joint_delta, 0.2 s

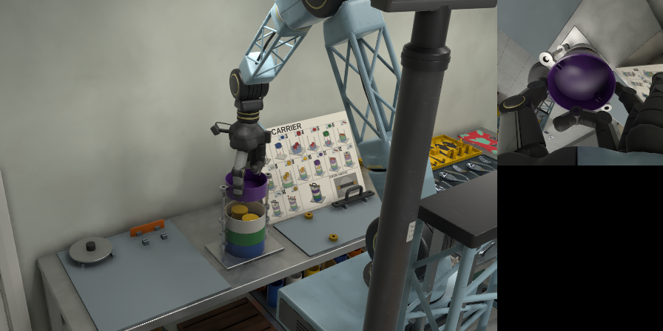R joints -13 23 -16 114 11 46 42, 630 3 239, -2 2 -100, 62 -78 -3, 115, tips 0 -69 178, 30 123 158, 0 69 177, -30 -25 119. Torso joints 554. Base. Camera -506 774 972, 74 -51 -45, -56 -83 2

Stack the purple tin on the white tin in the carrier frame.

R500501500501501497499485t500506500i500499501m500489500r500500500 B500500500
